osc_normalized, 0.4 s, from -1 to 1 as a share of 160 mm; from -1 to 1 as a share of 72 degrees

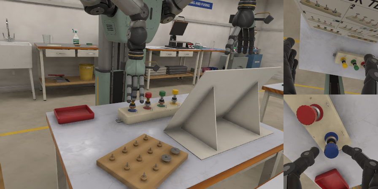R 385 -225 109, 0 1 -100, 82 -57 0, 44, tips 0 -32 145, 23 104 128, 0 30 147, -23 104 128. L 620 95 312, 0 0 -100, 0 -100 0, 126, tips 0 76 145, 23 -74 147, 0 -74 147, -23 -74 147. Base. Camera 982 -713 357, -71 63 -30, 65 76 7

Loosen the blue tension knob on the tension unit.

[-0.001, -0.024, 0.003, 0.002, 0.005, -0.651, 0.32, 0.000, 0.000, 0.000, 0.000, 0.000, 0.000, 0.000, 0.000, 0.000, 0.000, 0.000, 0.000, 0.000, -0.007, 0.001, 0.000, 0.000, 0.000, -1.00, 0.000, 0.000, 0.000, 0.000, 0.000, 0.000, 0.000, 0.000, 0.000, 0.000, 0.000, 0.000, 0.000, 0.000, 0.000]
